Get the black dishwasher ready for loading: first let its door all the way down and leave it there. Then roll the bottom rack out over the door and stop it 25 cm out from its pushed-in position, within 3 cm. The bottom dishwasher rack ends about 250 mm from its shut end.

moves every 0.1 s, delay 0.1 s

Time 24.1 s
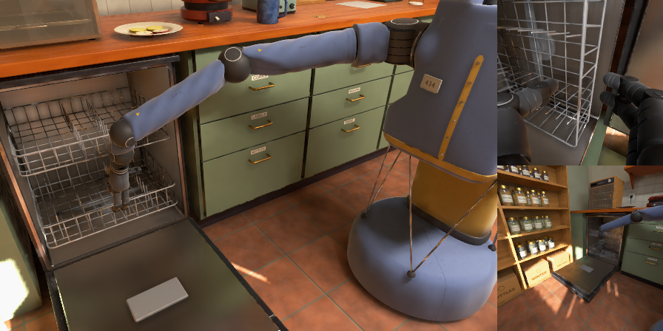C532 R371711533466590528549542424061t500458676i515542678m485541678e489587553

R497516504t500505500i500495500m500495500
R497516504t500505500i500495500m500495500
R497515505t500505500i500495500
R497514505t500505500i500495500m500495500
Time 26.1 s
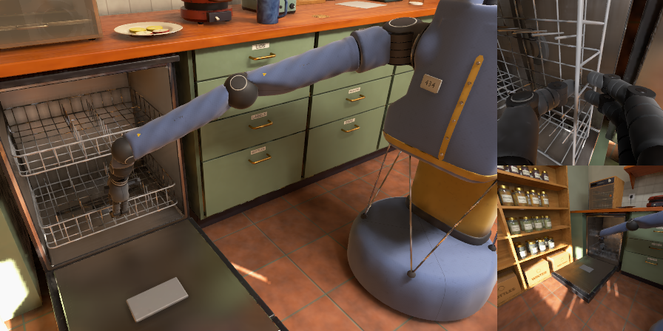C532 R368725536466590528549542424010t500485676i515519678m485516678e494604541

R513498486t500499500m500496500e500503502
R518498478t500500499m500496501
R522497470t500499500m500496501
R524497466m500495500
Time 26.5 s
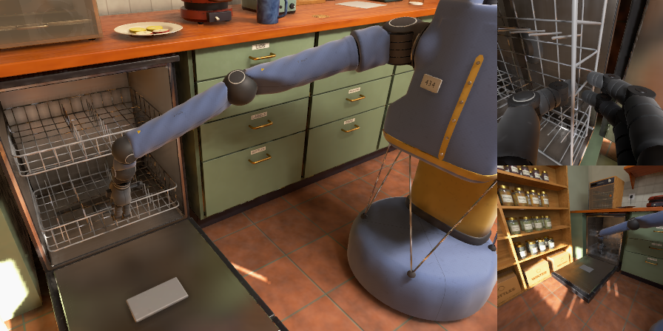C532 R373725528466590528549543424010t500482677i515519678m485512678e492600547

R524497465t500504498i500497499m500498498
R524498465t500511495i500492497m500493496
R524498465t500520491i500485495m500488494
R524497465t500523488i500483493m500483492
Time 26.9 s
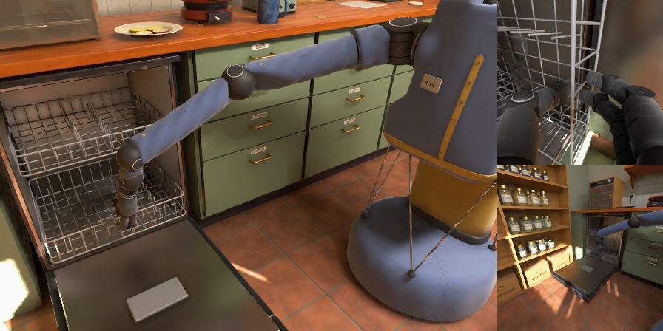C532 R383725513466590528549543424004t500485676i515514677m485509677e492598546

R524497465t500521489i500488495
R524497465t500521489i500488495m500482491
R524497465m500482492e503502475
R523497465
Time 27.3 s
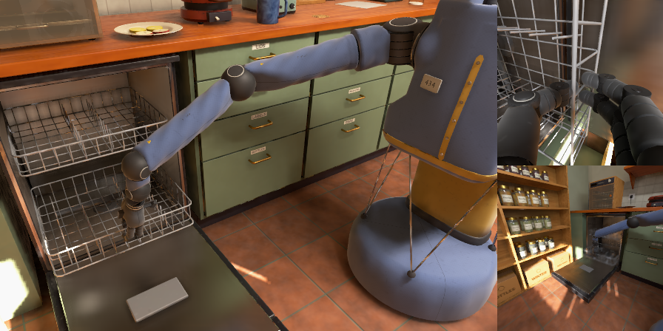C532 R393725498466590528550542424001t500487676i515511676m485509677e492597541

R521497468i500489495
R517497474
R513497481
R507497491
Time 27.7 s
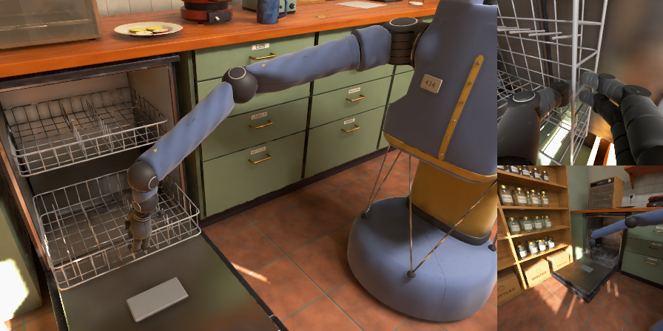C532 R401725485466590528550542424001t500487676i515511676m485509677e493598535

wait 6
Rt500515494i500492497m500487495
Rt500504498i500497499m500496499
Rt500499500i500501500m500501500
Rt500498500i500502500m500502500
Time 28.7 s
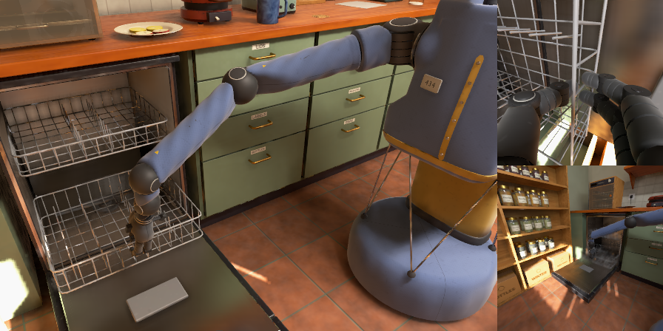C532 R402725484466590528550542424003t500485676i515511676m485510678e493597535

Rt500497500i500504500m500503500
Rt500496500i500505500m500505500
Rt500486500i500515501m500517500
Rt500483500i500519501m500521500
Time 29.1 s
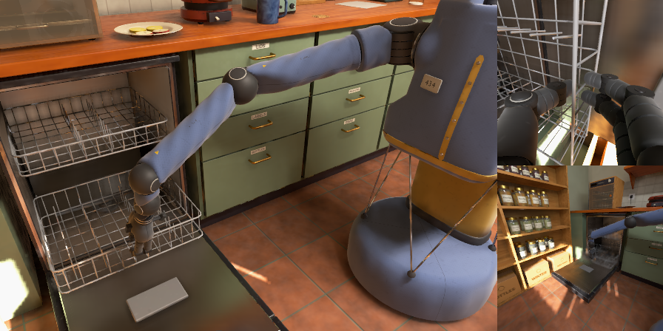C532 R402725484466590528549542424015t500479676i515518676m485516677e493597534

Ri500515501
Ri500509501
Rt500497500
hold
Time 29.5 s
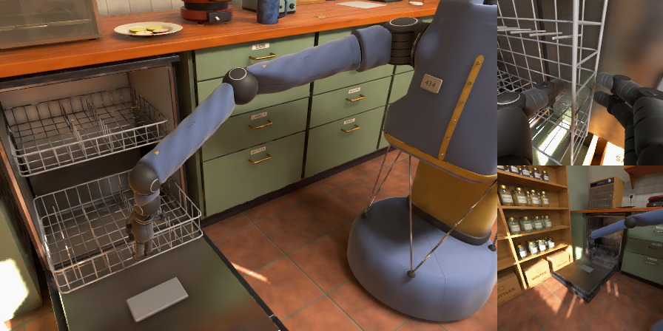C532 R402725484466590528549542424045t500465676i515533678m485533678e493598534

R501495500
R503486497
R505475493
R508466488
R510462486
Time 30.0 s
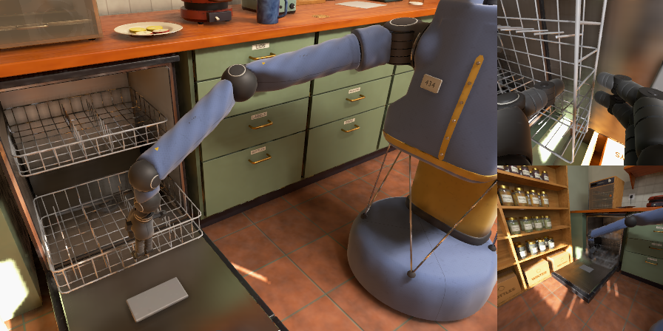C532 R403718482466590528549543424046t500465676i515533678m485533678e492592536

R510459485
R511459485
R511459484e499475489
R510462484e500470482
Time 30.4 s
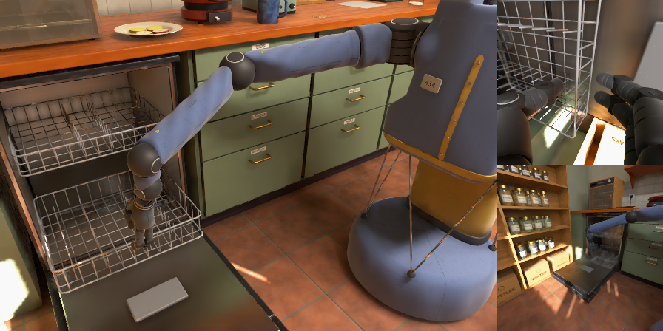C532 R408702475466590528549542424046t500465676i515533678m485533678e490582536

R509466485e501471481
R508474490e502477485
R505485495
hold
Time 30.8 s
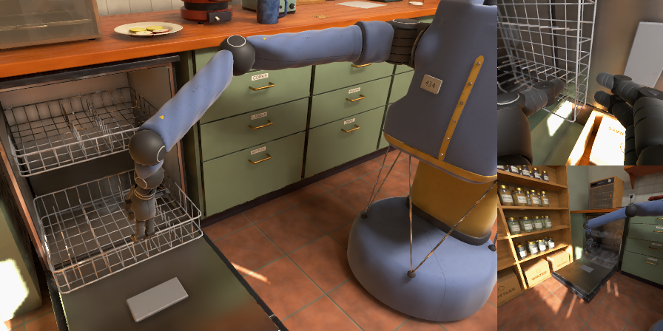C532 R411689470466590528549543424046t500465676i515533678m485533678e491570533

R502501500
hold
hold
hold
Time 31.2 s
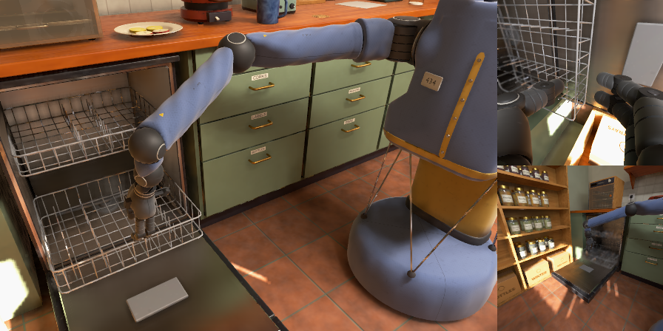C532 R411689470466590528549543424046t500465676i515533678m485533678e491571532

hold
hold
hold
R501498500
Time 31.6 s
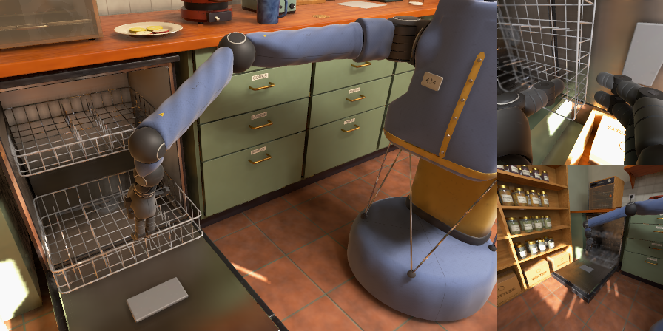C532 R411689470466590528549543424046t500465676i515533678m485533678e491571532

hold
hold
hold
hold
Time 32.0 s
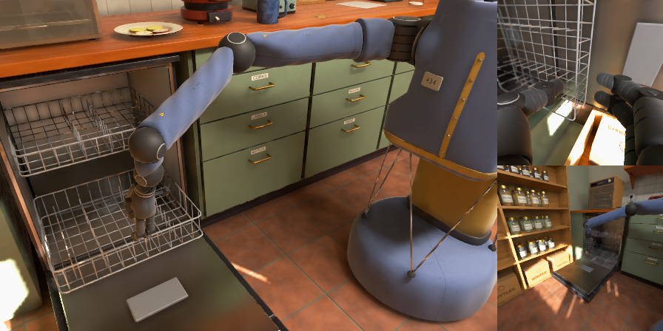C532 R411689470466590528549543424046t500465676i515533678m485533678e491571532

done
